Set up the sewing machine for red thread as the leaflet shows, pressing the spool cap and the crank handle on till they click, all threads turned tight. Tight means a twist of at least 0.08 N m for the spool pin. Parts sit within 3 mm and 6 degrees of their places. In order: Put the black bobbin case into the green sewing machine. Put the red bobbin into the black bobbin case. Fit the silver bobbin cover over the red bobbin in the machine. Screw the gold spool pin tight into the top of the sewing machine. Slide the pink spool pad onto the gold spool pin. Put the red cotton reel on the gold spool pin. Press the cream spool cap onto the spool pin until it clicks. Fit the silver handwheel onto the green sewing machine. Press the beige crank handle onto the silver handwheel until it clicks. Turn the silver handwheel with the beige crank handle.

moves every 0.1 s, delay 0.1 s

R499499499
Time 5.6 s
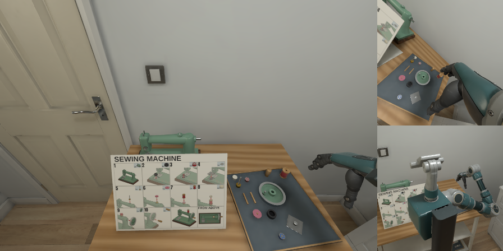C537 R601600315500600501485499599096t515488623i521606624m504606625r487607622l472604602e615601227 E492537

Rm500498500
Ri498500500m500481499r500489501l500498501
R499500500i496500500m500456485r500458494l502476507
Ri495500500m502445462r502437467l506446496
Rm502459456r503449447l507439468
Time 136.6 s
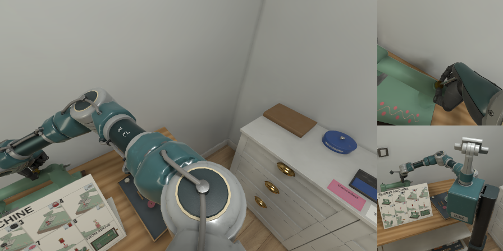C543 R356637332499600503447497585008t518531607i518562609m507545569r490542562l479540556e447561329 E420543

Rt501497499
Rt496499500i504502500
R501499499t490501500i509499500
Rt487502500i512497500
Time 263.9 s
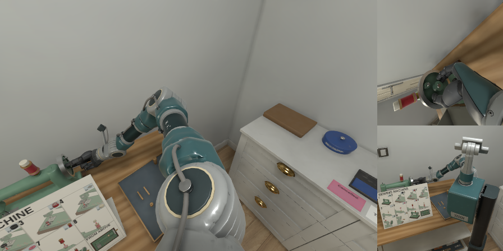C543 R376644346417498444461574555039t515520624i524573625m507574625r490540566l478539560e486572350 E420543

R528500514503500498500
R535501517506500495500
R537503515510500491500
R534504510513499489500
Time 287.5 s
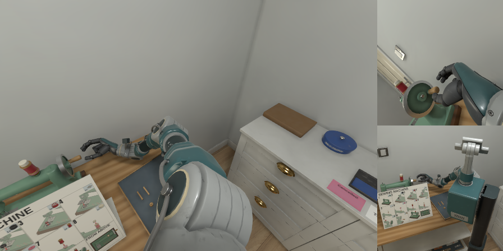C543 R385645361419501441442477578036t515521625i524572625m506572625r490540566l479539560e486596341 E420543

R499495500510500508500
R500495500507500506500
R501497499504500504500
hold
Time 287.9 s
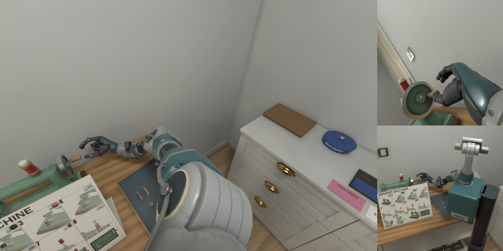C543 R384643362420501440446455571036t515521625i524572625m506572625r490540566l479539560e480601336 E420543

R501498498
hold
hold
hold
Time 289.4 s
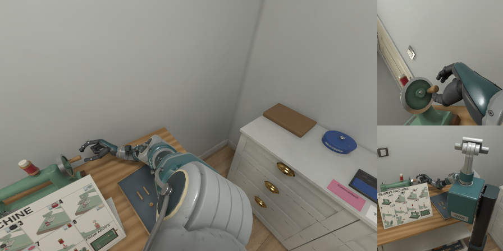C543 R383647360420500440447453571036t515521625i524572625m506572625r490540566l479539560e475607329 E420543

R493499491
R499497496
hold
hold
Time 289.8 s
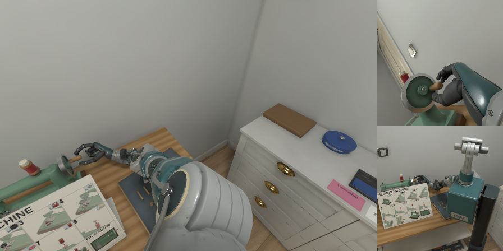C543 R379648357420500440447453571036t515521625i524572625m506572625r490540566l479539560e471610324 E420543

hold
hold
hold
R501497498t500506500i500496500m500495500
R500496498
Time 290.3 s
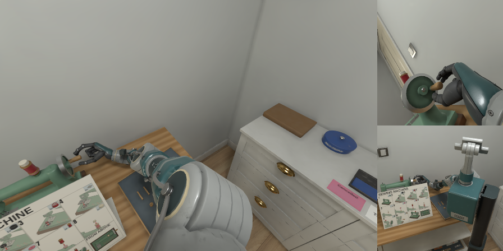C543 R379648357420500440447453571036t515521625i524572625m506572625r490540566l479539560e471609325 E420543

Rt500506500i500496500m500495500
Rt500505500i500496500m500495500
Rt500505500i500496500m500495500
Rt500505500i500496500m500495500
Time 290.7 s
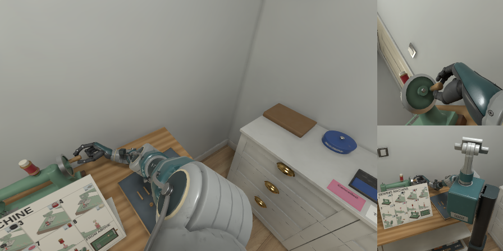C543 R378648357420500440447453571022t515529625i524567625m506565625r490540566l479539560e470609324 E420543

R502497498t500505500i500495500m500495500
Rt500500499i500495500m500499499
Ri500495500m500500499
Rt500503499i500499500m500499499
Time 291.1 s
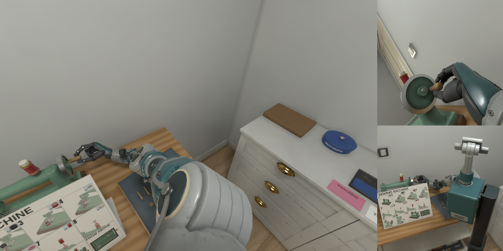C543 R378648357420500440447453571017t515530625i524561625m506563625r490540566l479539560e470609324 E420543

Rt501512498i499498499m500495499r500500499l500500499
Rt501518496i499496498m500492498r500500497l501500497
Rt501517495i499494498
Ri499493498m499491497r500500497l501501497
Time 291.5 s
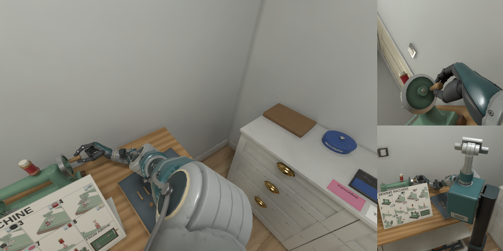C543 R378648357420500440447453571014t515533625i524561625m506562626r490540564l479539558e470609324 E420543

Rm499491496r500500497l501500497
Rt502516495l500500498
Ri498493498m500491496r500500497l500500498
R502498497498500498500t502517494r500501497l500500498
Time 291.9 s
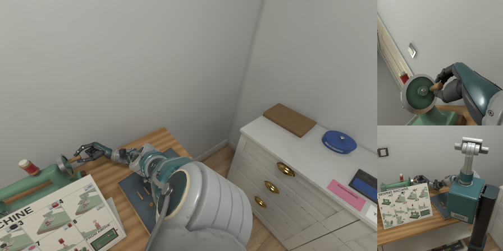C543 R378648357420500440447453571014t515533625i524561625m506562625r490540561l479539555e470609324 E420543

R502499497495500496500m500491496l500501498
R503500496494500495500t502518494i499492497m500490496r500501498l500501498
R502500496493500495500r500501498
R502500496492500494500l500501499e508488513
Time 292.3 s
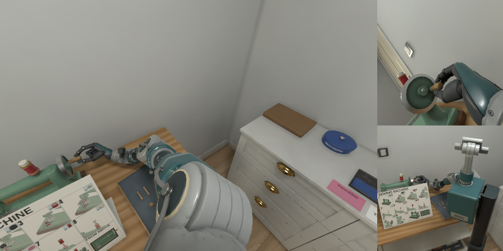C543 R378648356420500440445461574013t515533624i524561625m506562625r490541558l479540552e475606330 E420543

R503501496491500493500t502519494r500501499l500501499
R503501495490500492500t502520493i498492497m499489495l500501499
R503501495489500492500r499501499
R503501496488499491500r499501499
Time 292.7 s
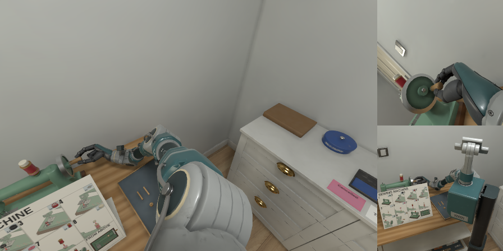C543 R379649355420500441442478579013t515533624i524560625m506562625r490542557l478541551e480600336 E420543

R503501495487499490500t503520493
R503501495486500489500
R504501494485500489500
R504501494485500489500
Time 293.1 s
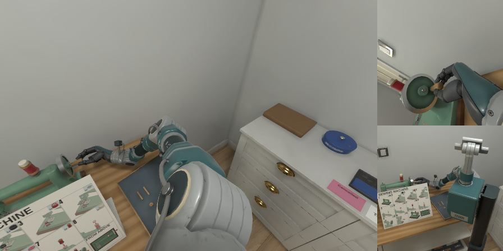C543 R380651354420500440440500580013t515533624i524560625m506562625r490543556l478542551e485595341 E420543

R504501494485500489500
R503500495486500489500
R503500495487500490500
R503499495487500491500
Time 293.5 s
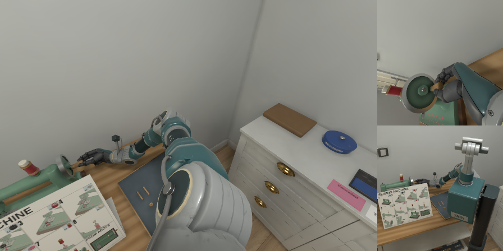C543 R381652353420500441443530577013t515533624i524561625m506561625r490543556l478542551e488589345 E420543

R503499495488499491500
R503499496490499492500
R503499495491500493500
R503498495492500494500
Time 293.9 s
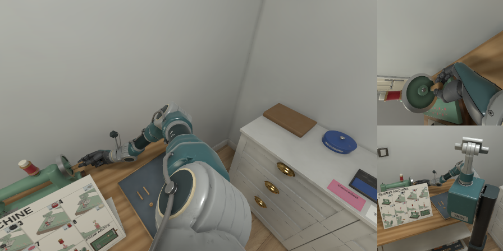C543 R382652351420500440448550570013t515533624i524561625m506561625r490543556l478542551e490584347 E420543

R502498496492500494500
R502499496493500495500
R502498497495500496500
R502498498497500498500
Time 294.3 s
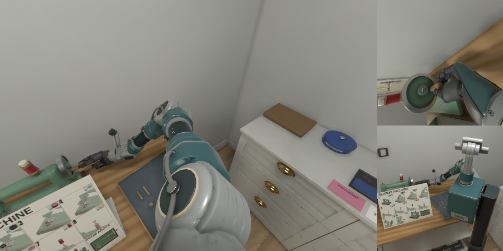C543 R383652350420500440453561564013t516533625i524561625m506561625r490543556l478542551e490581348 E420543

hold
Rt501520493m500488495
hold
hold
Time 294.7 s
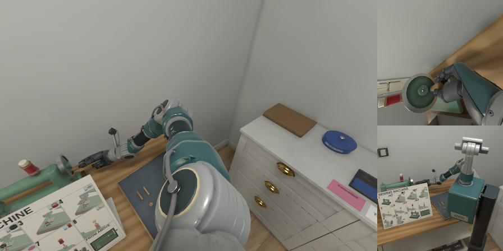C543 R383652350420500440454563562013t515533625i524561625m506561625r490543556l478542551e490580349 E420543

R500499498502500501500
R500499499504500503500
hold
hold
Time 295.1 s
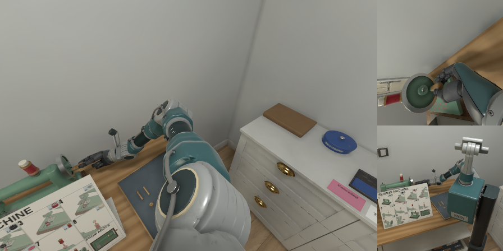C543 R383652350420500440452560564013t515533625i524561625m506561625r490543556l478542551e490581349 E420543

hold
Rt500510497i499496499m500494498
Rt501500500i500499500m500499500
Rt500499500i500501500m500501500
Rt500499500i500502500m500502500
Rt500498500i500502500m500502500
Rt500498500i500503500m500502500
Rt500491500i500508500m500508500r500500503l500499503
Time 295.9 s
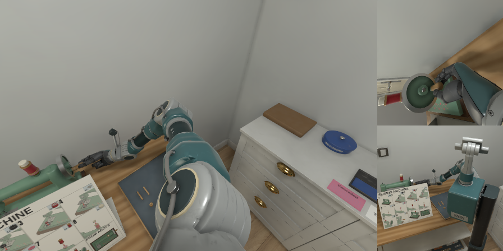C543 R382652350420500440452560564018t516531625i524563625m506564626r490543556l478542551e490581349 E420543

Rt500493500m500509499r500499504
Ri500505500m500506499r500498507l501498506
Rm500501500
Rm500498500r500501503l500500503
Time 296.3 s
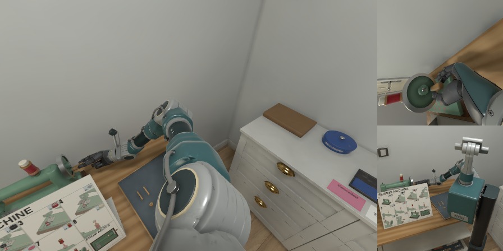C543 R382652350420500440452560564033t515524625i524570625m506572625r490542559l478540553e490581349 E420543

Rr500500502l500500502
Rr500500502
hold
Rl501500501
Rr500499501l501500501
hold
R505499501
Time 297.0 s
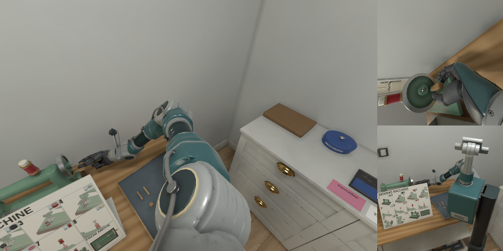C543 R382652350420500440452560564033t515523625i524571625m506571625r490541565l479539559e490581349 E420543

R511499506
R520498513
R529497519
R532489521
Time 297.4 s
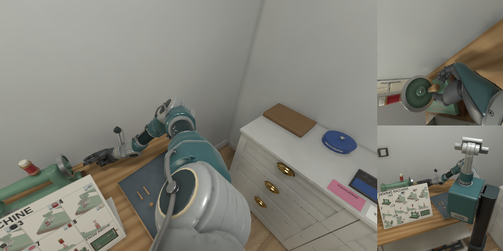C543 R388652355420500441452560565033t515523625i524571625m506571625r490540566l479539559e493580350 E420543

R529478519
R522470514
R515470508
R508476503
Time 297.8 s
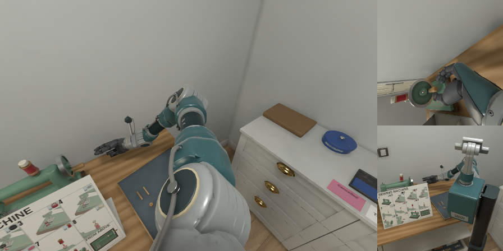C543 R398644362420500441452560565033t515523625i524571625m506571625r490540566l479539559e502572352 E420543

R504484501
R502491500
hold
hold
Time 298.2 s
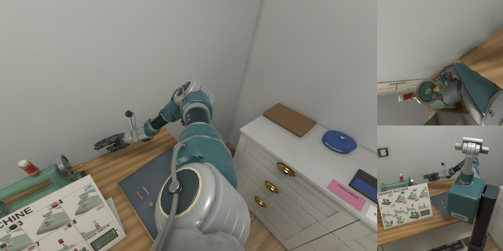C543 R400637364420500440452560565033t515523625i524571625m506571625r490540566l479539559e507567354 E420543

hold
hold
hold
R501500499
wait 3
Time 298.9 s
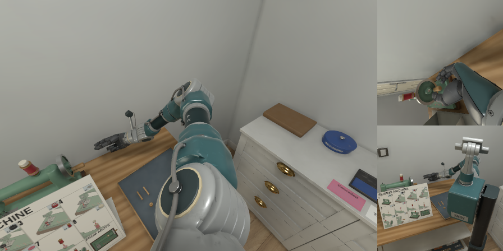C543 R400637364420500440452560564033t515523625i524571625m506571625r490540566l479539559e507567353 E420543

hold
hold
hold
hold
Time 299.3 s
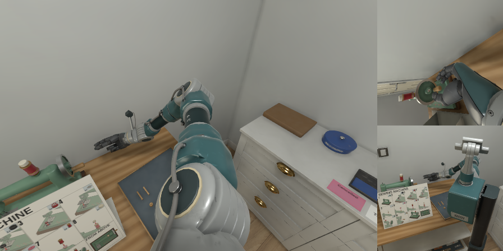C543 R400637364420500440452560564033t515523625i524571625m506571625r490540566l479539559e507567353 E420543

hold
hold
hold
hold
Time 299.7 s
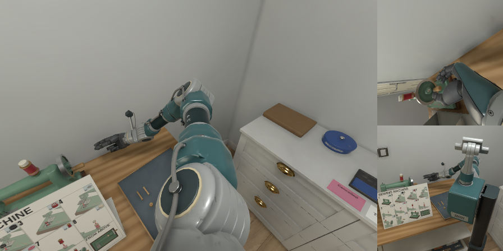C543 R400637364420500440452560564033t515523625i524571625m506571625r490540566l479539559e507567353 E420543

done
